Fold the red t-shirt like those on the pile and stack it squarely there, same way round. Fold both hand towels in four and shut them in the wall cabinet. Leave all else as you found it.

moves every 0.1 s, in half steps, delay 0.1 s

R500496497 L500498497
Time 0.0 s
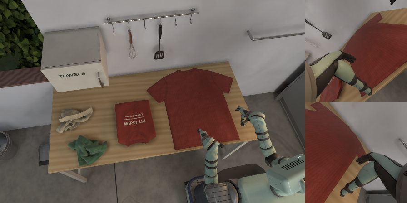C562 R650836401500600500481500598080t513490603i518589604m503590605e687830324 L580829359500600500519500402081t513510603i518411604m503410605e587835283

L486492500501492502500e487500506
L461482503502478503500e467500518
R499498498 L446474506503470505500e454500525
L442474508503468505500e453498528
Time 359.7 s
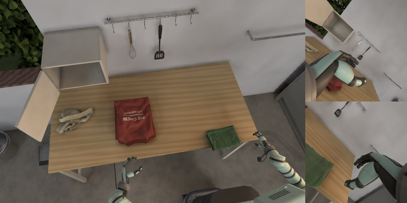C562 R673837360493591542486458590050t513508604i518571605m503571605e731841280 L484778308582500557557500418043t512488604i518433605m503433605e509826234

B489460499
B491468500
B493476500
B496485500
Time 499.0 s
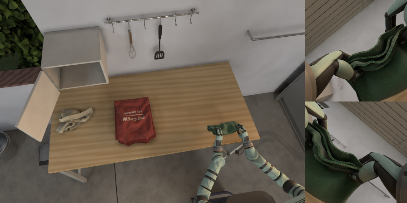C562 R644837383466533588495406533004t514530604i518548606m500546605e715849287 L610837378504533594505594467006t515467603i520449604m504448604e573850264

L502496496500500500500e501500502
Le500500503
hold
hold
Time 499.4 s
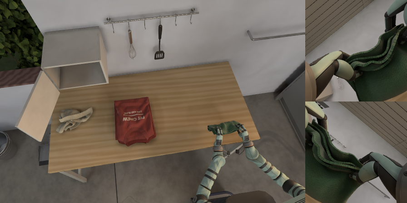C562 R644837383466533588495406533004t514530604i518548606m501546605e715850287 L610837377504533594505594467006t515467603i520449604m504448604e573850265

hold
hold
hold
hold
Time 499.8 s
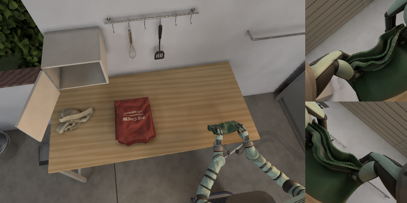C562 R644837383466533588495406533004t514530604i518548606m501546605e715850287 L610837378504533594505594467006t515467603i520449604m504448604e573850265

hold
hold
R494474516500502500500 L493474517
R488452532 L488452535
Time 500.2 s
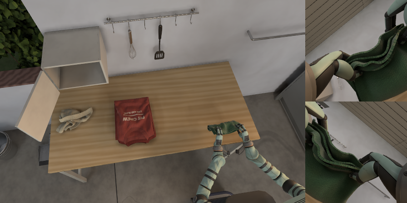C562 R644837383466533588495406533004t514530604i518548606m501546605e714849288 L610837378504533594505594467006t515467603i520449604m504448604e573850266

R486444536498502501500 L485446542498502501500
R486444536 L484444540
R486444536500502500500 L486442539500502500500
R487444534 L486444539
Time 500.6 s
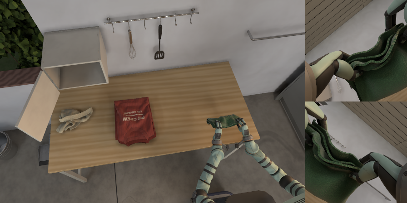C562 R641827391467534588496406534004t514530604i518548606m501546605e710847294 L607827386505534594504594466006t515467603i520449604m504448604e572847273

R487444534501502502500 L486444539501502502500
R488444535e483466546 L486444539
R488444535500502500500e496456554 L486444539
R488444535500502500500e495454552 L487444538498502501500
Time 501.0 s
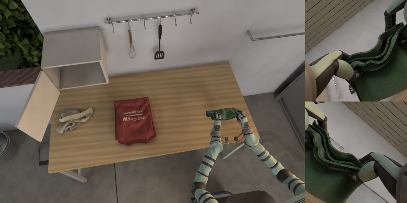C562 R638814401468533589497406534004t514530604i518548606m501546605e705838306 L604814397506533594504594467006t515467603i520449604m504448604e568837285

R488444535e485458545 L487444538
R488444535500502500500e479460539 L485444537
R487444534e476458536 L485444537501502502500
R487444534501502502500e475456534 L486444539
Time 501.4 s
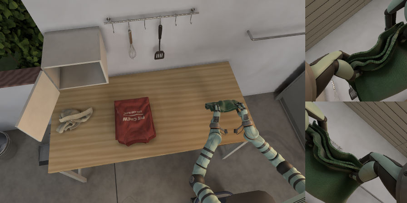C562 R635802409469533589497406534004t514530604i518548606m501546605e702829315 L601802406507534594503594466006t515467603i520449604m504448604e565827295

R487442534 L486442539
R490444534498502501500 L487444538500502500500
R490444534 L487444538
R487444534501502502500 L487444538
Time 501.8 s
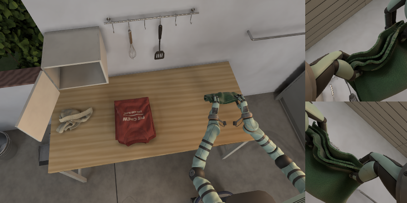C562 R632792417470533589498406534004t514530604i518548606m501546605e698821320 L598792415508534594502594466006t515467603i520449604m504448604e565818301

R487444534 L486444536500502503500
R488442532500502500500 L486442536
R488442532500502500500 L487442538
R488444532 L487444538
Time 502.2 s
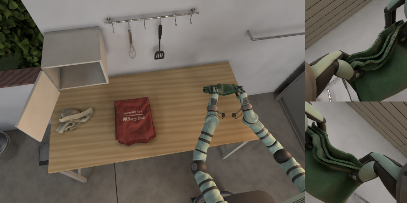C562 R629780425471533590499406534004t514530604i518548606m501546605e691810326 L595781424509534594501594466006t515467603i520449604m504448604e566806308

R490444534501502502500 L485442537500502500500
R490448531 L487444534
R494466516500502500500 L495468518
hold
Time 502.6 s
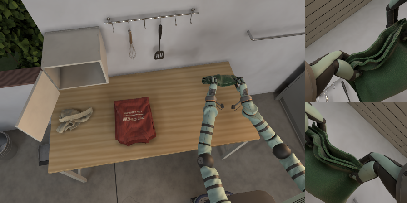C562 R626768434472532590500406534004t514530604i518548606m501546605e682793329 L591768434510534594500594466006t515467603i520449604m504448604e577791315

hold
hold
R503494493
hold
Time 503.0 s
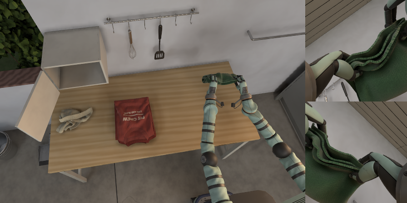C562 R626768434472533590500406534004t514530604i518548606m501546605e682793329 L591768435510534594500594466006t515467603i520449604m504448604e578791315

B500501500
B501505501
R503496493 B502511501
B503517502
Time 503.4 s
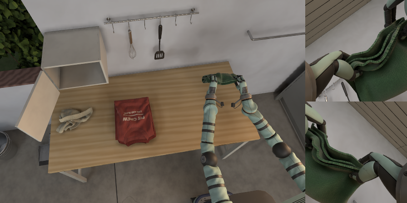C562 R625768434472532590500406534004t514530604i518548606m501546605e680793329 L590768435510534594500594466006t515467603i520449604m504448604e575791315

L492496491 B503523503
B504529504
R497496492500500500500 B505534504
B506539505
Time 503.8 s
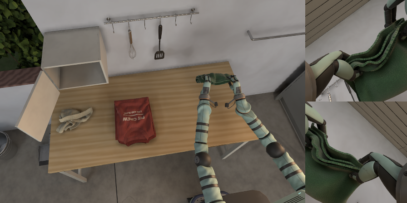C562 R612768434471533590500406534004t514530604i518548606m501546605e666793329 L577768434509534594501594466006t515467603i520449604m504448604e562791314

B506545506
R498496494 B507550506
B508553507
B509557508
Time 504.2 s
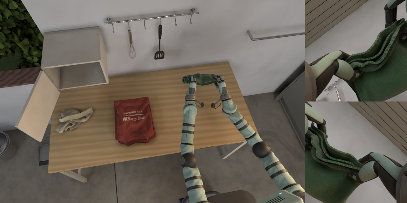C562 R592768434470533590499406534004t514530604i518548606m501546605e649793329 L557768433507534594501594466006t515467603i520449604m504448604e545791312

B509561508
B509564508
B509566508
B510568509
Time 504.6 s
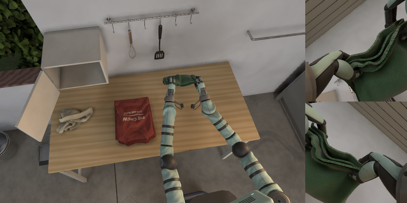C562 R559768432467533589498406534004t514530604i518548606m501546605e620793329 L525768431505534594502594466006t515467603i520449604m504448604e517791310

B510570509
B510571509
B510571509
R503494493 B511572509
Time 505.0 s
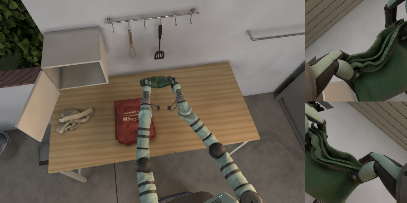C562 R518768428465533588497406534004t514530604i518548606m501546605e578793328 L483768426502534594503594466006t515467603i520449604m504448604e475791304

B511571509
B510570509
B509568509
B509566508
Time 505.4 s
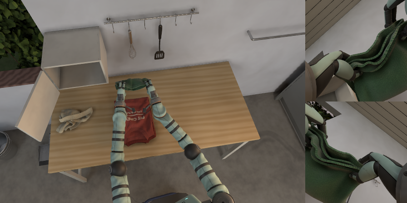C562 R481768425462533587496406534004t514530604i518548606m501546605e544793325 L446768421500534594504594466006t515467603i520449604m504448604e442791299

B509564508
B509562508
B509558508
B508553507
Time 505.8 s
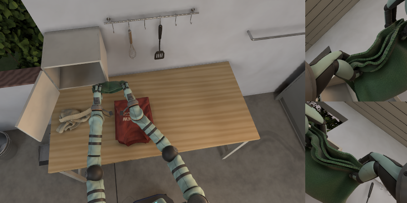C562 R448768420460533586495406534004t514530604i518548606m501546605e514793323 L413768415497534594505594466006t515467603i520449604m504448604e413791294

B507549506
B506545505
B506540505
B505534505
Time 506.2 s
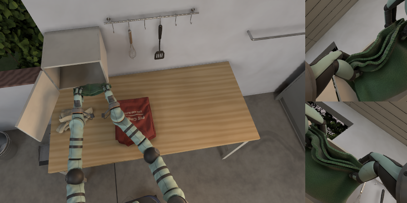C562 R426768416459533585495406534004t514530604i518548606m501546605e497793320 L391768412496534594506594466006t515467603i520449604m504448604e396791291

B504529504
B504524503
B503517502
B502511501
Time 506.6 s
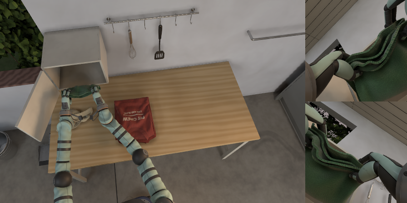C562 R409768413458533585494406534004t514530604i518548606m501546605e481793319 L374768408495534594506594467006t515467603i520449604m504448604e380791287

B501505501
hold
hold
hold
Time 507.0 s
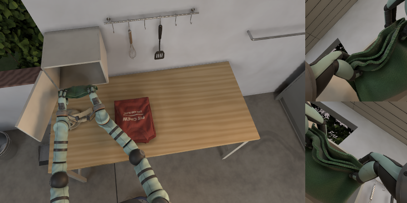C562 R407768413458533584495406534004t514530604i518548606m501546605e480793318 L373768408494534594506594466006t515467603i520449604m504448604e379791287

hold
hold
hold
hold
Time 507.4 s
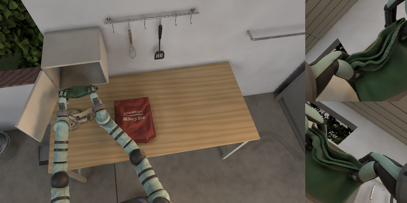C562 R407768413458533584494406534004t514530604i518548606m501546605e479793318 L372768408494534594506594466006t515467603i520449604m504448604e379791287

hold
B503500500
B512499500
B522498500
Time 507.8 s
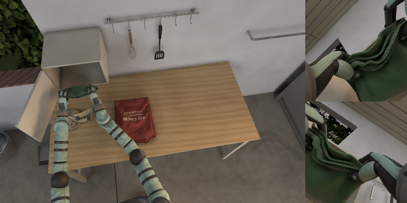C562 R407767413458532585495406533004t514530604i518548606m501546605e479793320 L373768408494534594506594467006t515467603i520449604m504448604e378791289

B532498500
B540497500
B547496500
B552496500
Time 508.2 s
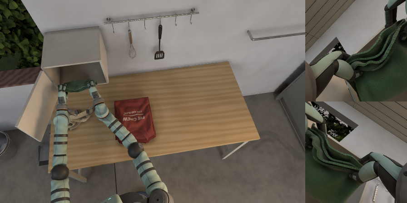C562 R403768429458533584494406534004t514530604i518548606m501546605e475792337 L369768423494534594506594466006t515467603i520449604m504448604e375791306

B554496500
B555496500
L503494491 B553496500
B549496500
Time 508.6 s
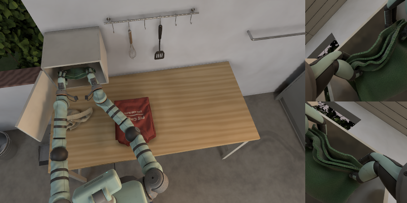C562 R397768452458533584494406534004t514530604i518548606m501546605e469793360 L363768447494534594506594466006t515467603i520449604m504448604e369791329

B544497500
B537497500
B528498500
B518499500
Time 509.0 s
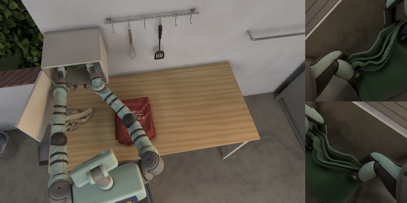C562 R393769469458533584494406534004t514530604i518548606m501546605e466793374 L359769464494534594506594466006t515467603i520449604m504448604e365791342

B508499500
hold
hold
L504492485
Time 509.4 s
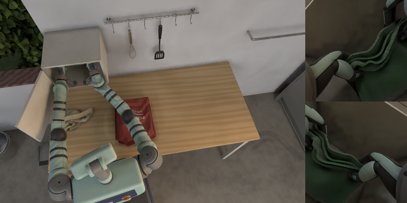C562 R392768473458532584495406533004t514530604i518548606m501546605e465793378 L358768468494534594506594467006t515467603i520449604m504448604e364791347

hold
L499500498
hold
hold
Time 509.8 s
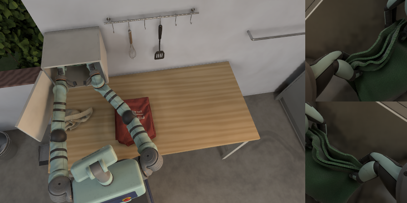C562 R392768473458533584494406534004t514530604i518548606m501546605e465793378 L358768468494534594506594466006t515467603i520449604m504448604e364791347

hold
hold
hold
hold
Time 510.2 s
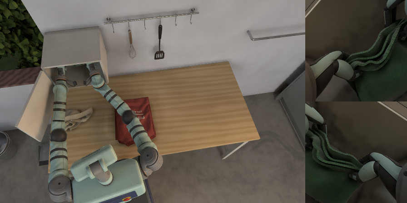C562 R392768473458533584495406534004t514530604i518548606m501546605e465793378 L358768467494534594506594467006t515467603i520449604m504448604e364791347

hold
R507516495 L507514493
R509534496497502500500 L509532492498502501500
R509542496 L509542492497502500500
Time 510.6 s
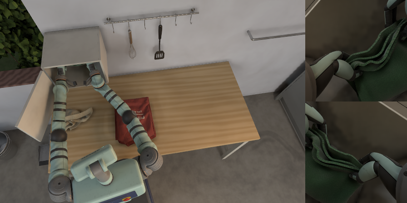C562 R393770473458533584494406534004t514530604i518548606m501546605e465794378 L358770468494534594506594466006t515467603i520449604m504448604e365792347

R511540495497500500500 L509538492497500500500
R509534489496500498500 L507532485496500501500
R507530483494500499500 L505526479494500499500
R505526479493500500500 L503526476493500497500
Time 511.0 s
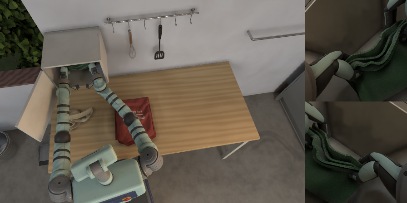C562 R394779473459535584494407536004t514530604i518548606m501546605e467800377 L360779467495536593506593464006t515467603i520449604m504448604e366798346

R503522481494500499500 L503526476493500500500
R504514488 L503514483
hold
R504496495498500501500 L505496497
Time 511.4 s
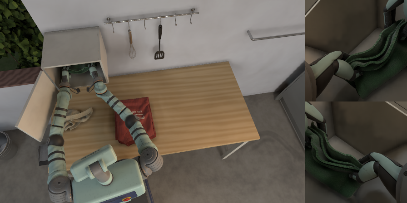C562 R394785470459539582493408540004t514530604i518547605m501546605e468805376 L360785463495540592506592460006t515467603i520449604m504448604e357801342

hold
L502494496499500498500
L501494494
hold
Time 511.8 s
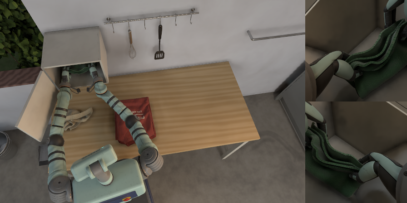C562 R394785469459539582494409540004t514530604i518547605m501546605e468805376 L360785464496541591507591460006t515467603i520449604m504448604e357800342

hold
R503496498
hold
L503494493
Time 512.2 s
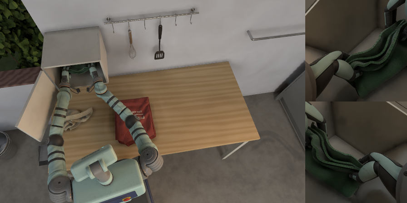C562 R394785470459539582494409540004t514530604i518547605m501546605e468805376 L360785464496541591507591460006t515467603i520449604m504448604e357800342

L504494492
hold
hold
hold
R505506487497500500500 L502504486497500500500
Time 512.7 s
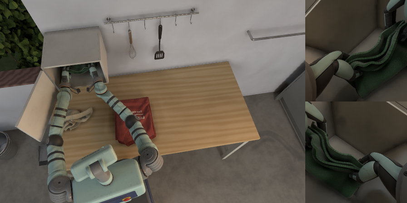C562 R394785470459539582494409540004t514530604i518547605m501546605e468805376 L360785463496541591507591460006t515467603i520449604m504448604e357800341

R507518478493500497500 L504514478493500500500
R506522477492500499500 L504520475490500500500
R506520477492500499500i497474487 L506520477492500499500
R505518479492500499500 L505518479492502499500
